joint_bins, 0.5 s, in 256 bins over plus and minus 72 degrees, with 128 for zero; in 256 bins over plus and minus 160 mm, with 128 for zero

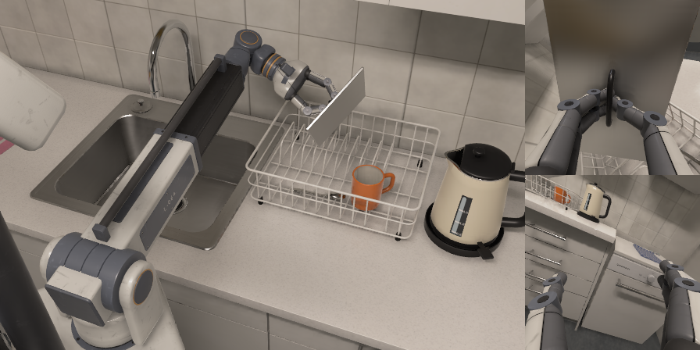R joints 55 65 229 82 -99 -51, 556 -479 -6, 69 72 -7, 67 -60 43, 126, tips 0 -75 146, 12 74 147, -12 74 147. L joints 45 97 217 73 -104 -38, 622 419 282, 50 -80 -32, -76 -23 -61, 0, tips 0 2 143, 12 -5 145, -12 -6 145. Torso joints 683. Camera 84 -494 1028, 28 69 -67, 92 -39 -3

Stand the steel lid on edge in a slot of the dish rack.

128 128 128 128 128 128 255 128 128 128 128 128 128 128 128 128 131 126 156 134 139 159 0 128 128 128 128 128 128 128 128 128 128
